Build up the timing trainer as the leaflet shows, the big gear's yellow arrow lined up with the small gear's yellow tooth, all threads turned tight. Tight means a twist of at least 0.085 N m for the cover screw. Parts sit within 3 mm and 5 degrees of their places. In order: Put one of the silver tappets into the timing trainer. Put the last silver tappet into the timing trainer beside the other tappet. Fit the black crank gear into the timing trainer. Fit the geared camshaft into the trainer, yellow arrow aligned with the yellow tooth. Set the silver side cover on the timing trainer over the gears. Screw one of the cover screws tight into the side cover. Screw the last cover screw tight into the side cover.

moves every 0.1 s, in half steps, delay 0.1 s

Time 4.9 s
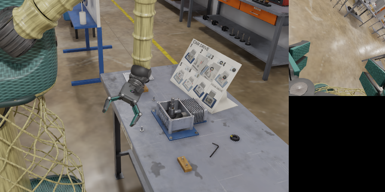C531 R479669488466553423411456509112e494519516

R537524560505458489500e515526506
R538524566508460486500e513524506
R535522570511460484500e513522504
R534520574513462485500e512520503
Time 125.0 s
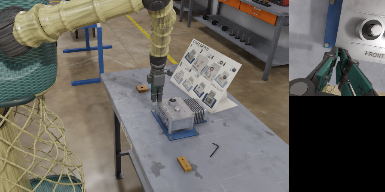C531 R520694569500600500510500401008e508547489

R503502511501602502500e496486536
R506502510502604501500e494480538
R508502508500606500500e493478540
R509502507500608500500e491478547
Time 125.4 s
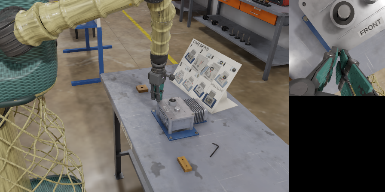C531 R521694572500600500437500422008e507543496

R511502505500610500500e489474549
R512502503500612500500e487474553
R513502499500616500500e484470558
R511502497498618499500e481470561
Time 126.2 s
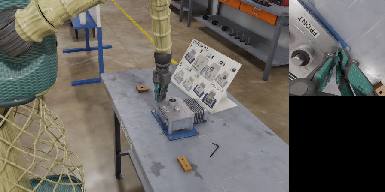C531 R526694572500600501424499565008e501531519

R501502488498616499500e475480561
R499502487498618501500e476484558
R496502486499616502500e475486560
R493502490498618499500e475486561
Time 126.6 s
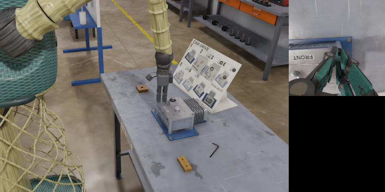C531 R527694569500600501514499599008e496527531

R490502491498618499500e473490561
R488502492498618501500e473492559
R487502494499616502500
R486502498499616502500
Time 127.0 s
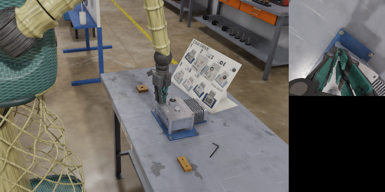C531 R526694567501600501579499561008e490524543

R485502500498616501500
R486502504498618501500
R488502507499618502500
R490502507500604500500e478504544
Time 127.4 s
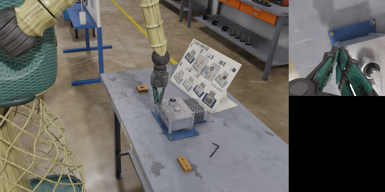C531 R522694566500600500594500466008e484523555

R492502508500586500500
R496502505500552500500
R499502504499520502500
hold
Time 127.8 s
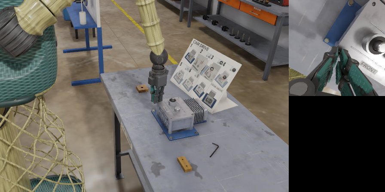C531 R521694568501600500556500417008e480524563

hold
R500502500500498500511
hold
hold
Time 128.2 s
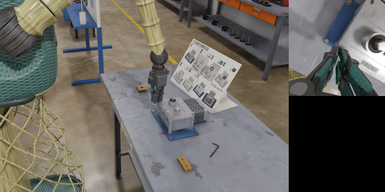C531 R521694568500600500554500416008e480524563

hold
R499500502500498500500
R500498500500474500500
R503496497500442500500
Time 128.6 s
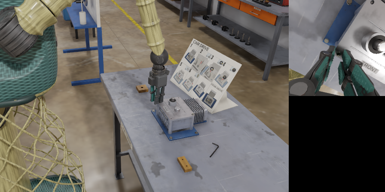C531 R521694568500600500555500417019e480524563

R508498494500414500500
R510500493502398501500
R512500495502388501500
R513498499500386500500e527500447
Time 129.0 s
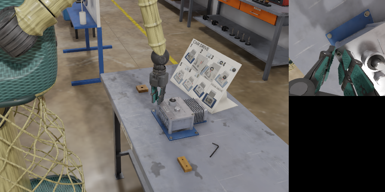C531 R522694567500600500588500452019e484523556

R512500501500388500500e527504447
R512500503500388500500e524506451
R511500505500388500500e524506453
R510498509500386500500e524508451
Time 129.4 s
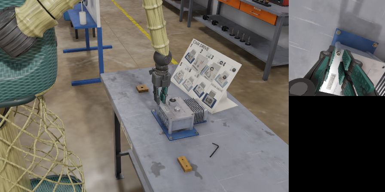C531 R525694567500600500590500544019e490524545

R507500510501386498500e524510451
R503500511500388500500
R501500513500388500500
R499500512500388500500
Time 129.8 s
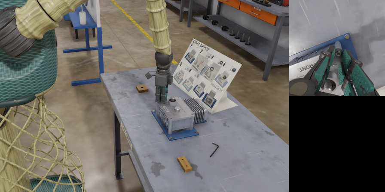C531 R527694569500600500525500597019e495526534

R496500513500386500500e527524439
R494500513500386500500
R493500509502388501500
R492500508500388500500
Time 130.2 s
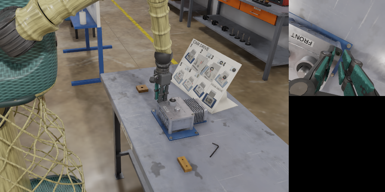C531 R526694572500600500443500582019e500530521

R488500505501388498500e520530441
R486500504500386500500e520530435
R487500501500386500500e519532441
R486502498500388500500e514530448
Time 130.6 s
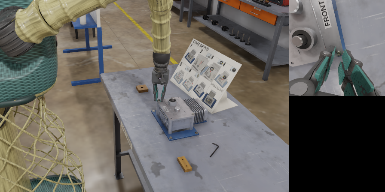C531 R524694573500600500401500511019e505537508

R488500497500390500500e511528451
R489500495500392500500e510526455
R490500493500392500500e510526457
R493500490500394500500e507522460
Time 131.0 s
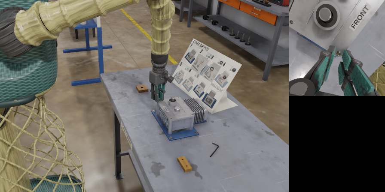C531 R521694572500600500425500434019e507543498

R494500490500396500500e504520462
R497500489500398500500e504520464
R499500489500398500500e503520466
R503500490500400500500e503516468
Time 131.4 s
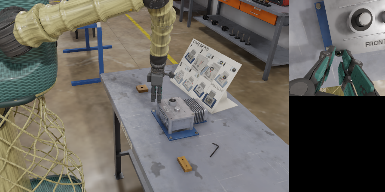C531 R520694570500600500495500400019e508547490

R503500490500402500500e503520474
R507500491500402500500e502514471
R508500492500400500500e503524468
R508500494500408500500e504538462
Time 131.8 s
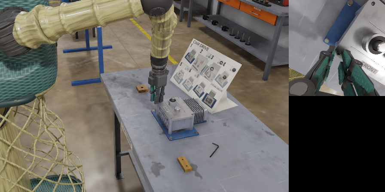C531 R521694567500600500564500423019e509551483

R507500496500418500500e504538457
R505500497501446498500
R502500501500478500500
hold
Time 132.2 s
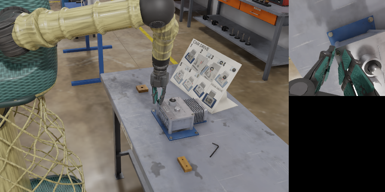C531 R523694566500600500596500471019e510558476

hold
R498500499500500500481
hold
hold
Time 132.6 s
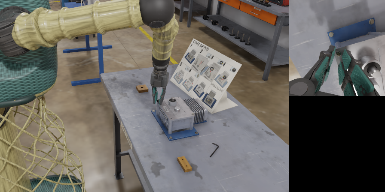C531 R523694566500600500596500473016e510558476

hold
hold
R498500501501522498500e500500500
R493500502501554498500
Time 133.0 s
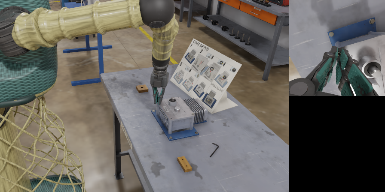C531 R523694566500600500596500473009e510558476

R490500506500578500500
R492500508499590502500e496460545
R491498510499596502500e495458546
R493500510500600500500e497472534
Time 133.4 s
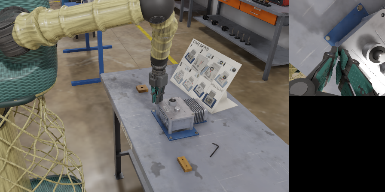C531 R521694567501600500576500435009e509553481

R495500511500602500500e498480531
R497500512502602501500e498482531
R499500512502602501500e498486531
R501500513500602500500e496480528
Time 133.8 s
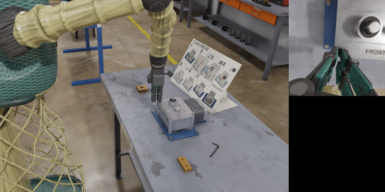C531 R520694569500600500501500400009e509548489

R503500511500606500500e495482532
R506498510502608501500e494478536
R508498508502608501500e493478542
R509500507500608500500e491476541
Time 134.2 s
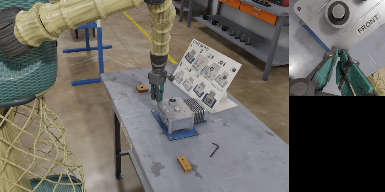C531 R521694572500600500430500429009e508544496

R511500505500610500500e490474545
R512500503500610500500e489472549
R510500501498610499500e486470552
R511500499498612499500e483470555
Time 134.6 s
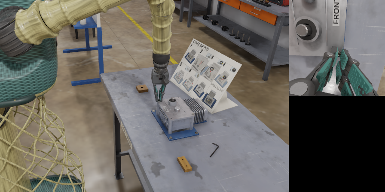C531 R524694573500600500400500504009e506539505

R510500494500612500500e480468559
R508498492501612498500e477468562
R507500491498610499500e476470564
R503500490498612499500e475472566
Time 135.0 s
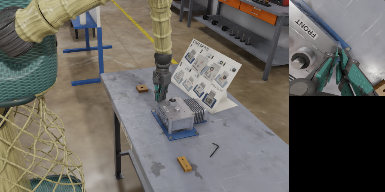C531 R526694572500600501436499577008e502533516

R501500490498612499500e473474567
R499498489498612499500e474478565
R497500489498610501500e474484563
R494500490499612502500e473484561
